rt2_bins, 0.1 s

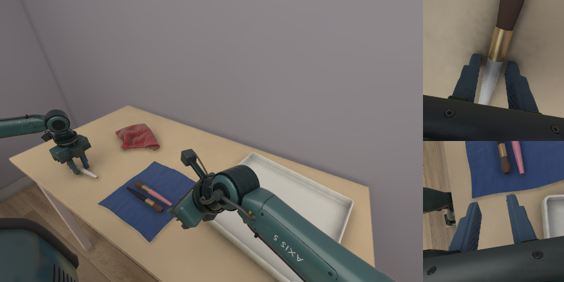R 362 -55 148, 3 67 -75, 100 -3 1, 32. L 368 445 16, 0 0 -100, 100 9 0, 30. Base. Camera 149 -271 548, 70 42 -58, 52 -85 1

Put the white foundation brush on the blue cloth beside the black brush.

0 128 128 128 128 128 128 182 128 128 128 128 128 128 238 128 128 128
